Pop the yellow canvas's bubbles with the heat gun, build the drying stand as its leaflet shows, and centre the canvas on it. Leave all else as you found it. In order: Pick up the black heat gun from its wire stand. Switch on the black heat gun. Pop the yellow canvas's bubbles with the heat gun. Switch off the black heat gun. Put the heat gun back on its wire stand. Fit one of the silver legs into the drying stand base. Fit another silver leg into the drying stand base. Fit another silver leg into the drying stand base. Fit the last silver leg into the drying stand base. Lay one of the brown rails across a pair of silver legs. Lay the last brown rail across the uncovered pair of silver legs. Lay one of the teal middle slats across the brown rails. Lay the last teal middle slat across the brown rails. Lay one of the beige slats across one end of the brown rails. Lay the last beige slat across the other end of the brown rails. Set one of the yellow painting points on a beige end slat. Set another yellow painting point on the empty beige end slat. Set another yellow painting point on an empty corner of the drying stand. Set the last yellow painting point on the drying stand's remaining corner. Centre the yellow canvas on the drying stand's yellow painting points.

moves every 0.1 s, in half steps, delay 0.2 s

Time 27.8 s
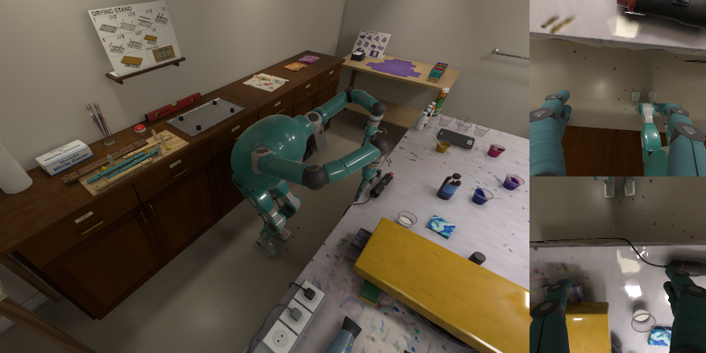C542 R616706462500600500559500580126t500425646i512574647m488574647e549660429 L647713556500600501440500420126t500575645i512426647m488426647e631668627

hold
B504502499
B513508497
B526517495
B538524493
B545528491
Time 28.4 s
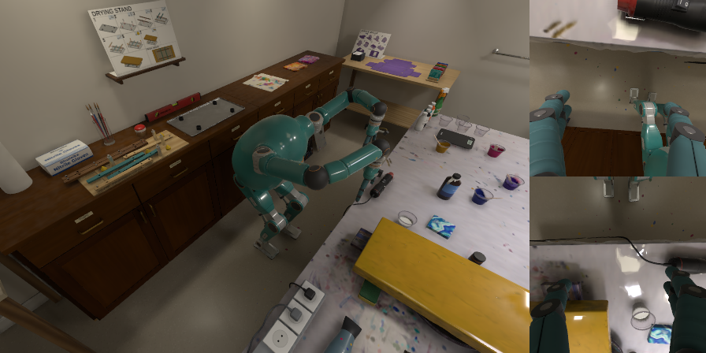C542 R621706460501600500560499580126t500425646i512574647m488574647e555660428 L653713554500600501440501420126t500575645i512426647m488426647e639668626

B548530491
B547529491
B542526492
B534521493
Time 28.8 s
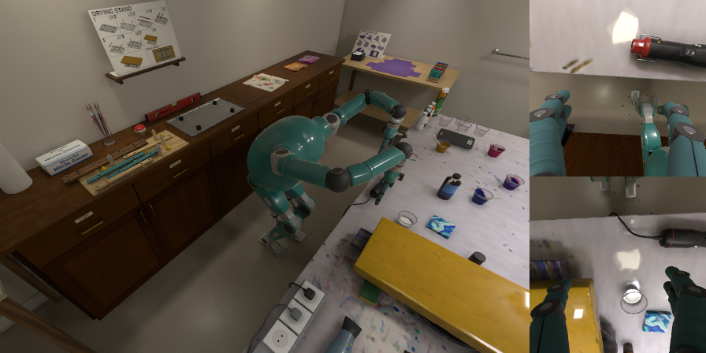C542 R646706455500600500562500578126t500425646i512574647m488574647e576660425 L681714547499600501437500422126t500575645i512426647m488426647e665668620

B522514495
B509506498
hold
hold
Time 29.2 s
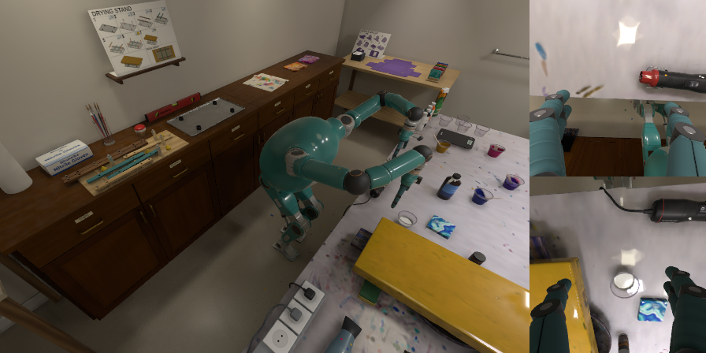C542 R655706452500600500563500577126t500425646i512574647m488574647e586660423 L691714545499600501436500423126t500575645i512426647m488426647e679668617

hold
hold
hold
hold
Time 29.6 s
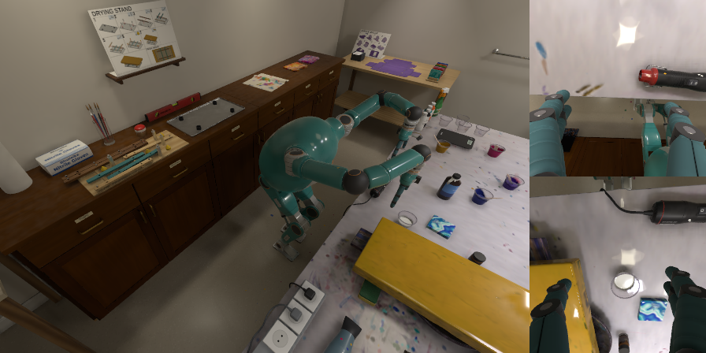C542 R654706452500600500563500577126t500425646i512574647m488574647e586660423 L690713545500600501436500423126t500575645i512426647m488426647e678668617

R499500512508514500500t500503500i500497500m500497500 L504480493500486506500
R500502523514526502500t500512500i500489500m500489500 L508462486499472512500
R499502527518530503500i500489500m500488500 L510456484499468512500
R497502526518532501500t500510499i500489499m500489499 L510456484501468513500
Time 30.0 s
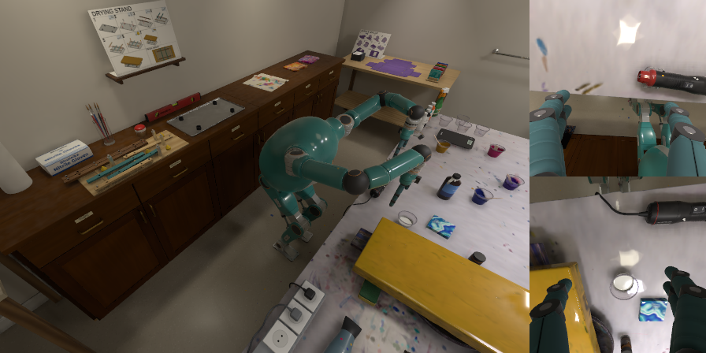C542 R654706456500600507573495569116t500433646i512566647m488566647e586661423 L691708543494600500448497415126t500575645i512426647m488426647e680668615

R497502526518532501500t500507499i500490499m500490499 L508456484500466515500
R497504528518530501500t500506500i500489500m500489500 L508456484498466514500
R499506529518530501500t500506500i500495500m500495500 L510456484498468514500
R499506529518530503500t500506500i500495500m500496500e488504491 L510454484501468513500
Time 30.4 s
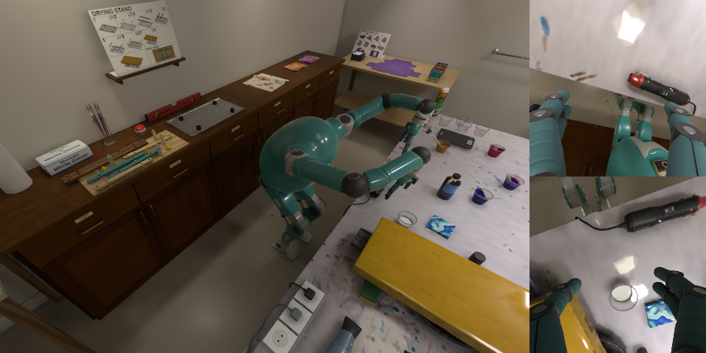C542 R654707461503598519585488551096t500441645i512555646m488554646e585663421 L693699540485599497469493405126t500575645i512426647m488426647e683669609

R497504526516530502500t500499500i500497500m500497500 L508456484501466513500
R497506526516532500500t500508501i500489500m500489500 L508456484500466515500
R497508528518532501500t500503500i500499500m500499500 L510456484500468515500e506488477
R499508527518530501500t500506500i500497500m500497500 L510456484499468512500e501476482
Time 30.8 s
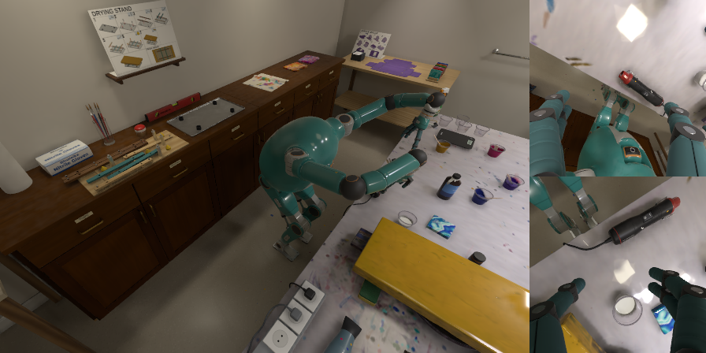C542 R653708468507595530595484527086t500445646i512549647m488548647e582664418 L694689536476597492495491401126t500575645i512426647m488426647e686668603

R499510527518530501500t500500499i500504500m500504500 L508456486499468512500e495470488
R497510528518530501500 L508456484498466514500e495472486
R497510528518530501500t500499500 L508454484500466515500e496472482
R497512528518532501500 L508456484501468513500e496474482
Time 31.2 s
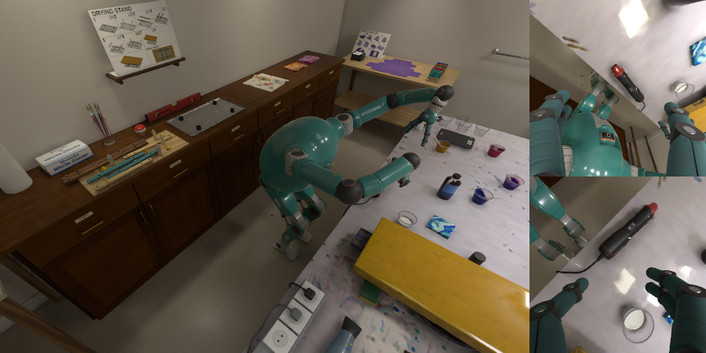C542 R653710474515590541598483502082t500449645i512549647m488548647e579666415 L696679532469594485521491403126t500575645i512426647m488426647e685662599

R497514528518532503500 L510456486499468512500e495476486
R497514528518530503500 L510456486499466512500e495478486
R497516528518530501500 L508456486498466514500e498478483
R497518526516530500500 L508456484498468514500e496480484
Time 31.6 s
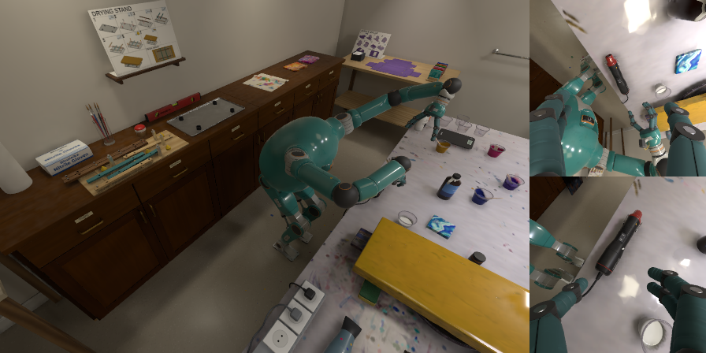C542 R653713481524584548596486476084t500449646i512550647m488549647e575668413 L698669529465591476545494411126t500575645i512426647m488426647e684657595

R497518528516532500500 L508456484499468512500e496480484
R497518528518532501500 L507462487501470511500e498484483
R497518528518530501500 L504478493500484508500e498490491
R497520528518530501500
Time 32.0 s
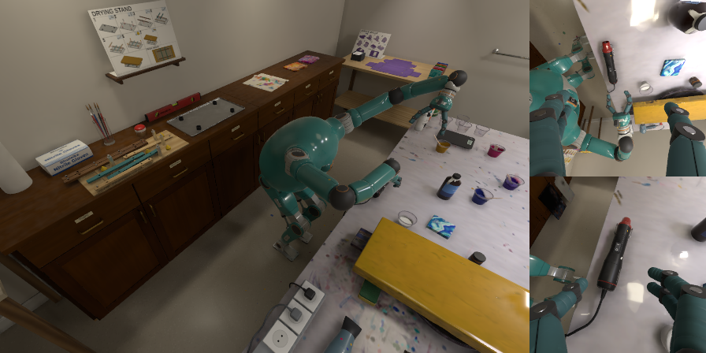C542 R652717488537577552586492450084t500449646i512550647m488549647e572669411 L700659525463587467567500426126t500575645i512426647m488426647e684653592

R499518529516530500500 L500500500
R497516526516528502500
R497510518510518501500
hold
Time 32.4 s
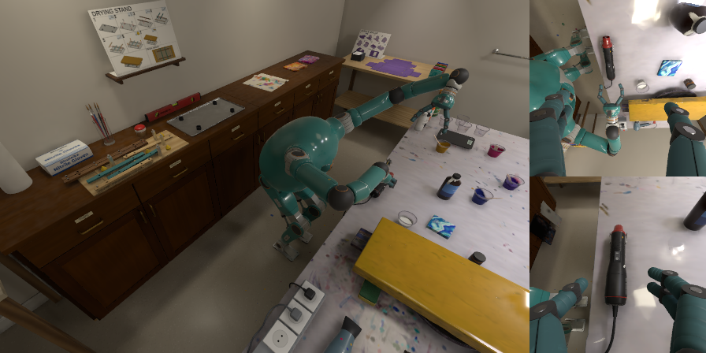C542 R652720493547572552575499434084t500449646i512550647m488549647e571668411 L700659525463586466567500426126t500575645i512426647m488426647e684652591

hold
L500500500500498500500
hold
hold
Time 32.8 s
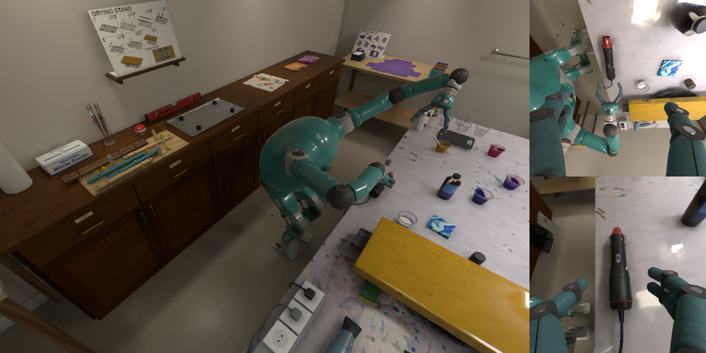C542 R652721494548571552573500432084t500449646i512550647m488549647e571668411 L700659525463586466568500426126t500575645i512426647m488426647e684652592

R509522506t500505500i500496500m500496500e515506506
R517544515t500506500i500495500m500495500e528514510
R520552520500498500500i500495500m500495500e534522511
R520552518i500495500m500495500e536526514
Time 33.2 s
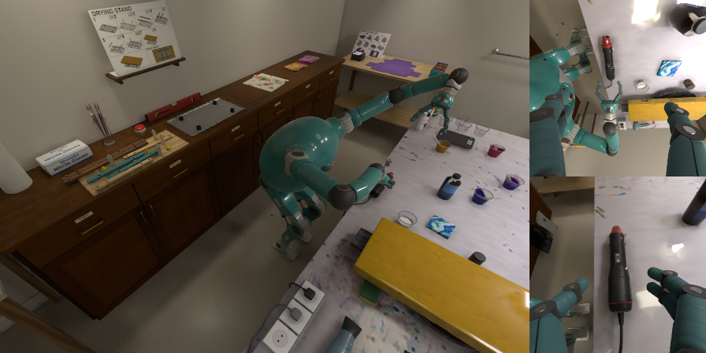C542 R654727496548571552573500432076t500454646i512546647m488546647e575670412 L700659525463586466568500427126t500575645i512426647m488426647e684652592

R517548515i500495500m500495500
R510540511t500501500
R506532508t500502500i500497500
R505528505m500498500
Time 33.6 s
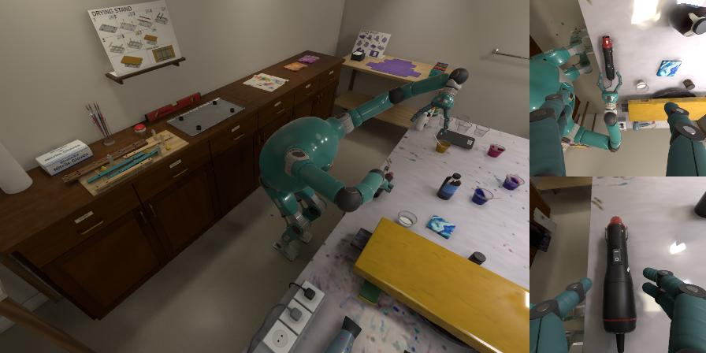C542 R657736499548571552574500432070t500455646i512542647m488541647e581675414 L700659525463586466568500426126t500575645i512426647m488426647e684652592

R503518503t500509499i500493499m500493499
Rt500502500i500498500m500498500
Rt500501500i500501500m500501500
hold
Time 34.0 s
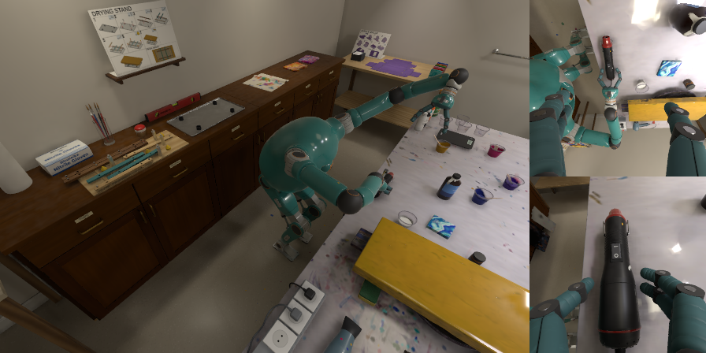C542 R658740500548571552574500432061t500460645i512538646m488538646e582678415 L700659525463586466568500426126t500575645i512426647m488426647e684652592

Rt500504500i500496500m500496500
Rt500505500
Rt500505500m500495500
Rt500505500i500495500m500495500
Rt500505500i500495500m500495500
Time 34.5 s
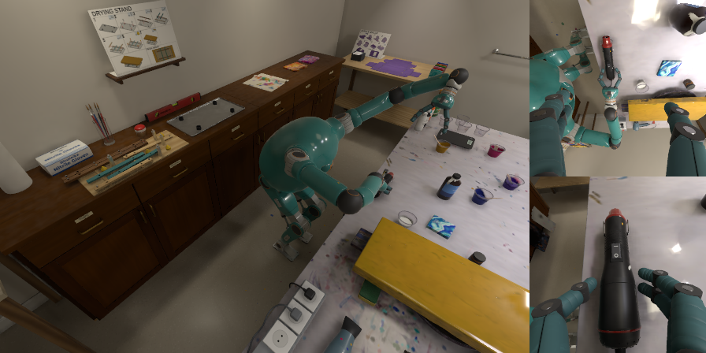C542 R658740500548571552574500432054t500464646i512535646m488534646e582678415 L700659525463586466568500426126t500575645i512426647m488426647e684652592

Rt500505500i500495500m500495500
Rt500505500i500495500m500499500
Rt500505500i500495500m500501500
Rt500499500i500495500
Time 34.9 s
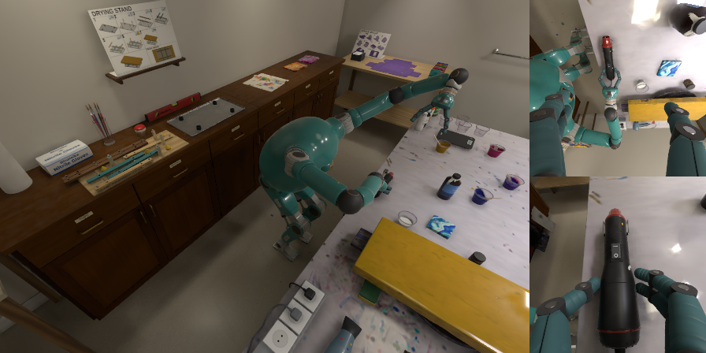C542 R658740499548571552574500432045t500468646i512530646m488532647e582678415 L700659525463586466568500426126t500575645i512426647m488426647e684652592

Rt500499500i500495500
Rt500511497i500493498m500492498
Rt500523493i500486496m500484496
Rt500531488i500480493m500478494
Rt500528489
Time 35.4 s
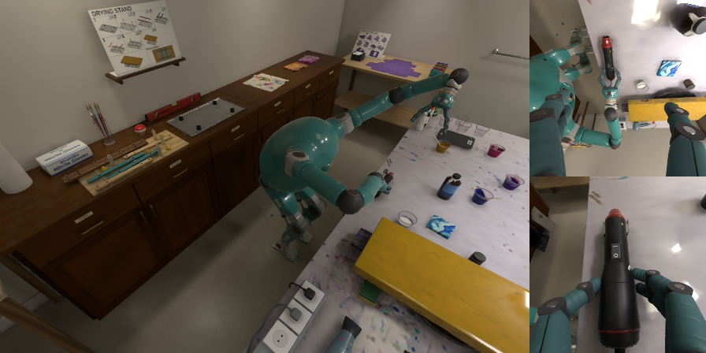C542 R658740500548571552574500432041t500471645i512526646m488531646e582678415 L700659525463586466568500426126t500575645i512426647m488426647e684652592

Rt500528489i500480493m500477494
hold
Ri500480494
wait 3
R500498500
R500472500
R501442498
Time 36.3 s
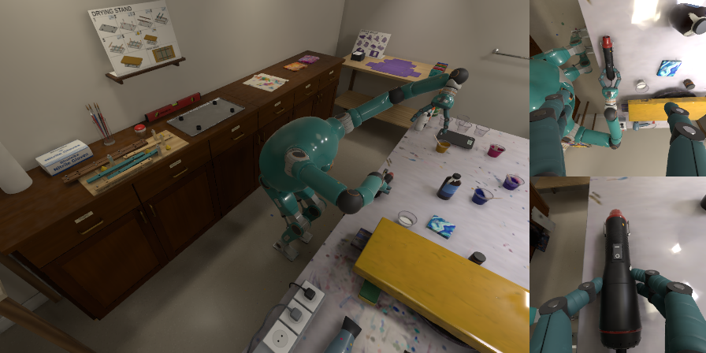C542 R658740500548571552574500432039t500472645i512525646m488531646e582678415 L700659525463586466568500426126t500575645i512426647m488426647e684652592

R500420500e484448500
R494416498t500519492i500487495m500479494
R491412494t500508499i500490498m500489498
R487416486501502502500t500485510i500508506m500509506 L501500496
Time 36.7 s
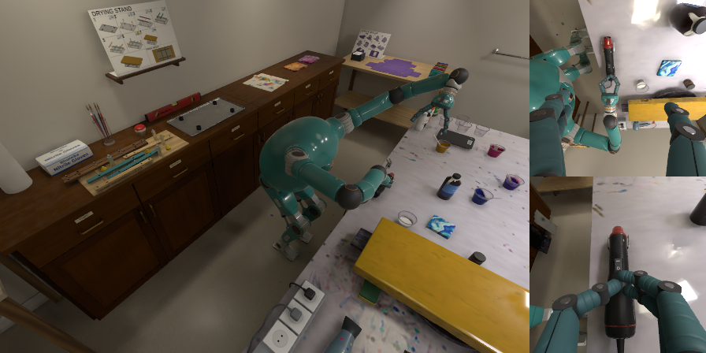C542 R658724499548571552573499432000t500499635i512506640m488509641e579669415 L700659525463586466568500426126t500575645i512426647m488426647e684652592

R490446489t500488510i500506506m500506506 L500500494
R497482497500500500500t500491507i500503504m500504504
Rt500500503i500498502m500498502 L500500500
Rt500504501i500496501m500496501
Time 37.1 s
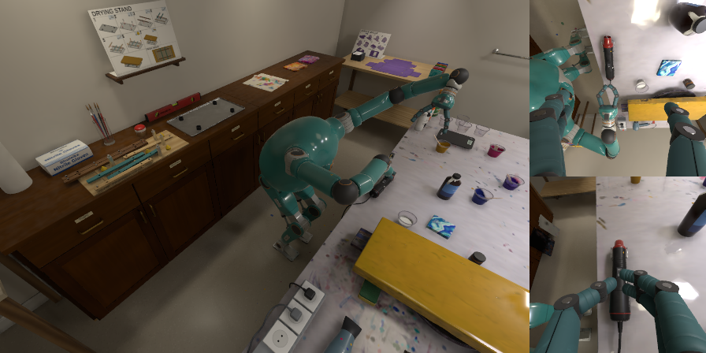C542 R656712497548571552573500432008t500488645i512511646m488514646e575664414 L700659524463586466568500426126t500575645i512426647m488426647e684652591

R500500500t500505500i500495500m500495500 L500500500
Rt500505500i500495500m500494500
Rm500494500
Rt500506497i500494498m500495498
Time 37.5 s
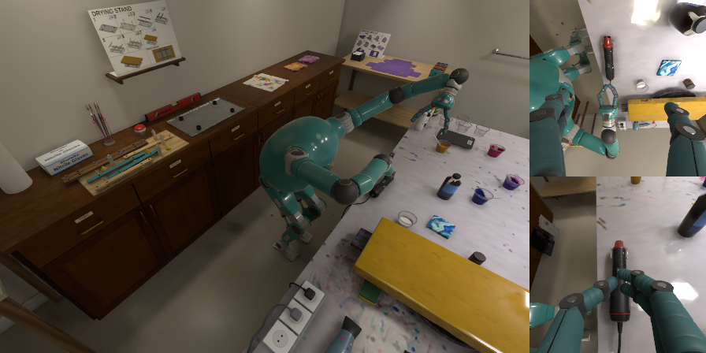C542 R656712497548571552573500432000t500493646i512506647m488509647e575664414 L700659524463586466568500426126t500575645i512426647m488426647e684652591

Rt500515492i500488494m500489494
Rt500518490i500486492m500487493
hold
Rt500508496i500492497m500494498
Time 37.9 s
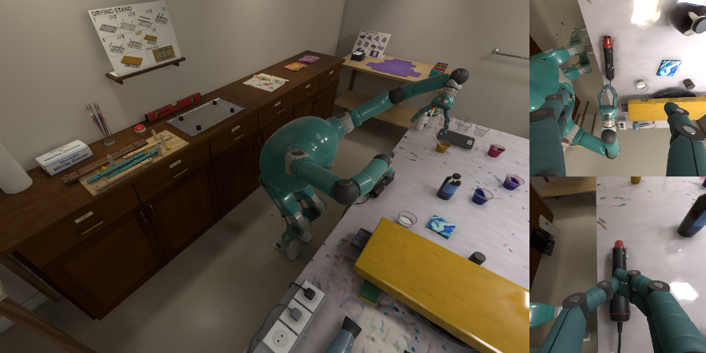C542 R656712497548571552573500432000t500498644i512503646m488504645e575664414 L700659524463586466568500426126t500575645i512426647m488426647e684652591

Rt500501499i500498499m500499500
Rt500499500i500499500m500501500
Ri500499500
hold
Ri500499499
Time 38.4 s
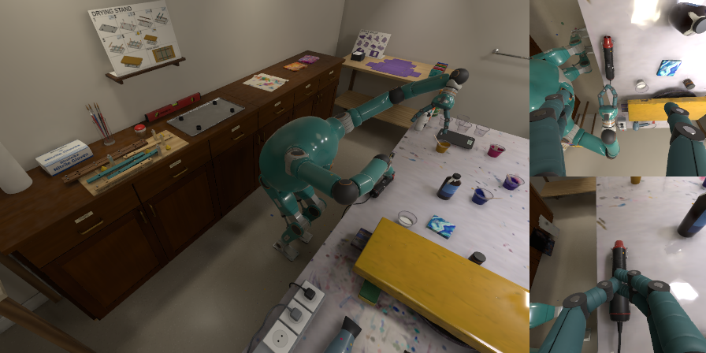C542 R656712497548571552573500432000t500496644i512504647m488505646e575664414 L700659524463586466568500426126t500575645i512426647m488426647e684652591

R500502500t500496501i500504500m500504501
R498506499t500479503i500519502m500519503
R498510499t500465502i500532502m500530502
R499512498500502500500t500465500i500534500m500532500
R499514498t500476498i500525498m500524498
R498514499i500514498
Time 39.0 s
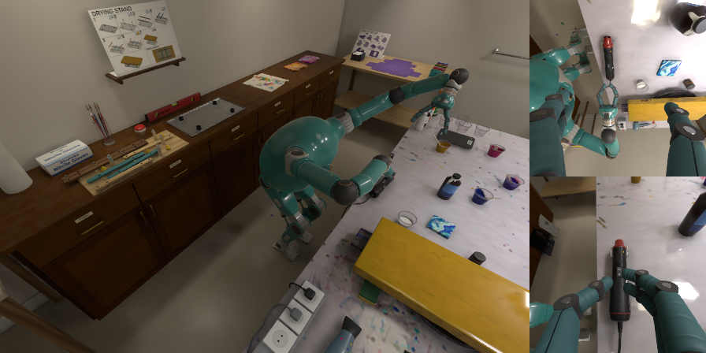C542 R656714497548571551573500431048t500466647i512531649m488531648e575665414 L700659524463586466568500426126t500575645i512426647m488426647e684652591

R498516499500502500500t500496499i500506499m500506499
R498518499m500502500
R496520499
R497520497500502500500
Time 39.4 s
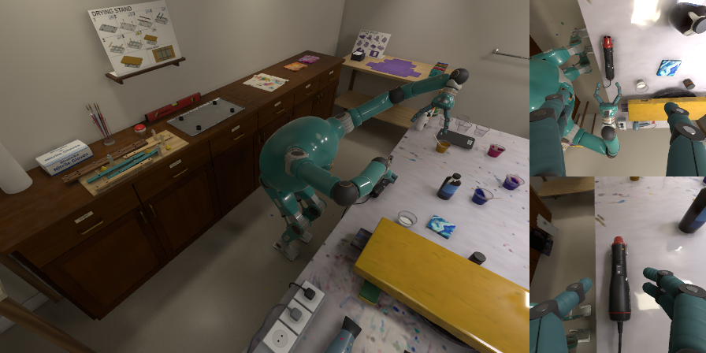C542 R655717497549571551572500430072t500455645i512544647m488544646e575666413 L700659524463586466568500426126t500575645i512426647m488426647e684652591

R499518498
R499518498
R498516499
R498514499500502500500
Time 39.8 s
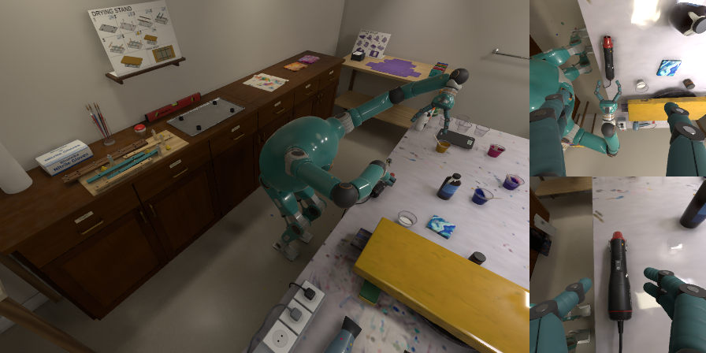C542 R655721496550571550571500430073t500455645i512544647m488544646e575668413 L700659524463586466568500426126t500575645i512426647m488426647e684652591

R498514499
R498512499
R499510498e501498502
R499508498
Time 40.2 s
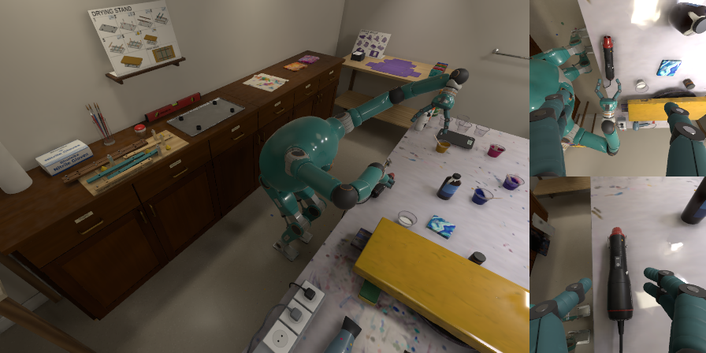C542 R654725496550571550571500429073t500455645i512544647m488544647e575670413 L700659524463586466568500426126t500575645i512426647m488426647e684652591

hold
R500502500500502500500
hold
hold
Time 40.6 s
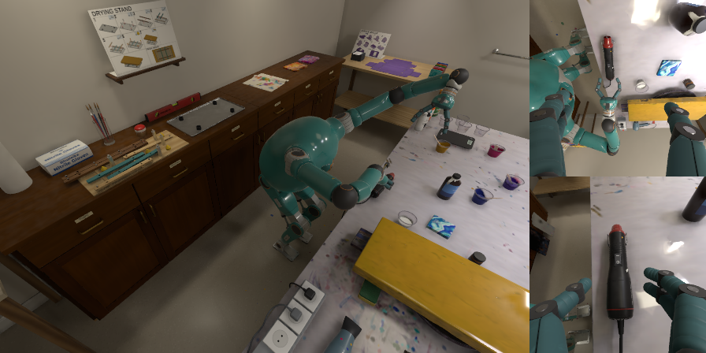C542 R654726496550571550570500429073t500455645i512544647m488544647e575669413 L700659524463586466568500426126t500575645i512426647m488426647e684652591

hold
R508524508t500505500i500495500m500495500
R515548514t500507500
R515554514t500503500i500497500m500497500
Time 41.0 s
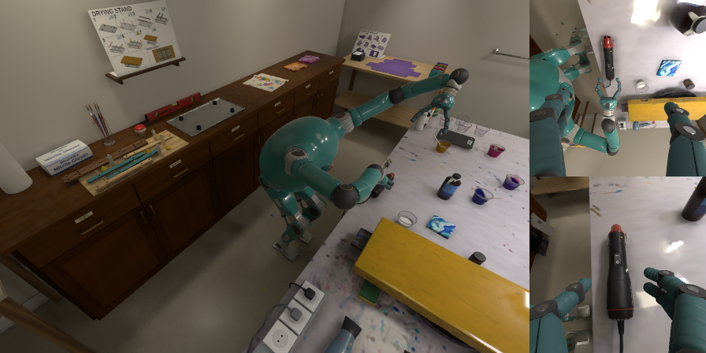C542 R654727496551571549570500429072t500455645i512544647m488544647e577670413 L700659524463586466568500426126t500575645i512426647m488426647e684652591

R512548509t500507500i500494500m500494500
R508540508t500500501i500499500m500499500
R506534508e515520506
R505520503t500498500
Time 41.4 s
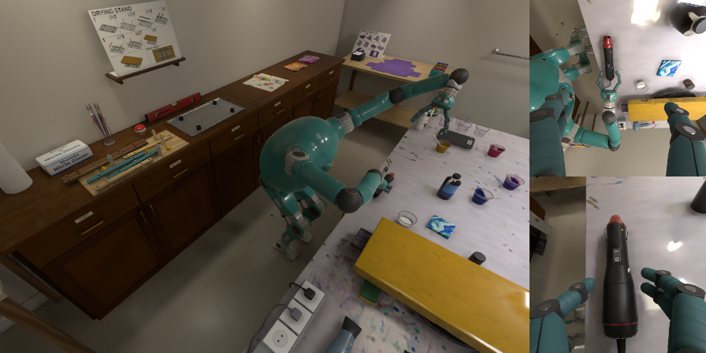C542 R658739499550571550570500429059t500462645i512538647m488538647e582678415 L700659524463586466568500426126t500575645i512426647m488426647e684652591

hold
hold
hold
Rt500504500i500496500m500496500
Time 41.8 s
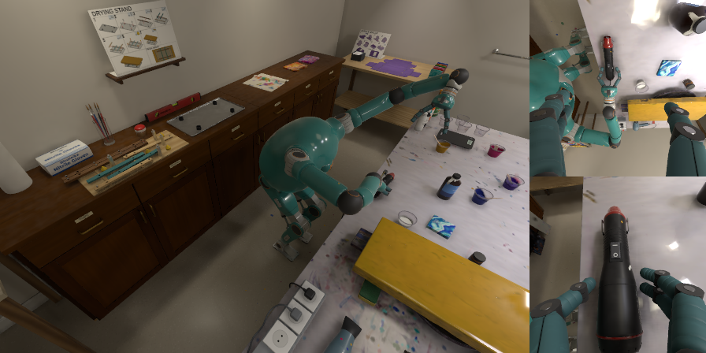C542 R658741500550571549570500429062t500460645i512539647m488539646e583679415 L700659524463586466568500426126t500575645i512426647m488426647e684652591

Rt500505500i500495500m500495500
Rt500505500i500495500m500495500
Rt500505500i500495500m500495500
Rt500505500i500495500m500495500
Rt500505500i500495500m500495500
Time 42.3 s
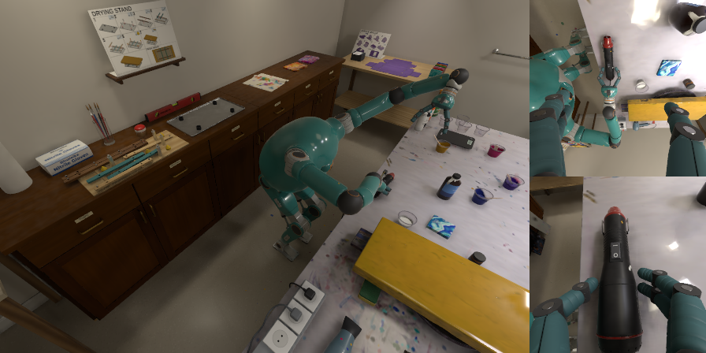C542 R658741500550571549570500429053t500465645i512534647m488534647e583679415 L700659524463586466568500426126t500575645i512426647m488426647e684652591

Rt500500499i500495500m500495500
Rt500499500i500495500m500499500
Ri500495500
Rt500501500i500499500m500499500
